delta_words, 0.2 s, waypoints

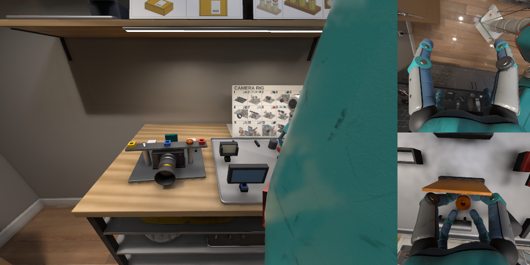R 443 366 532, 6 99 -9, -74 11 66, 39, tips 0 -26 123, 26 0 123, 0 26 123, -27 0 123. L -447 -242 -297, 0 100 0, 57 0 82, 126, tips 0 73 123, 73 0 123, 0 -73 123, -73 0 123. Base. Head -55 28. Camera 385, 0 47 88, 100 0 0

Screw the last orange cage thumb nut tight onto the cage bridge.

R left 2 down 2 away 2 tipaway 2 tipleft 1 close 22t500511496i484500494m500484494r516500494 L right 0 tipaway 0 B500500500 E503500
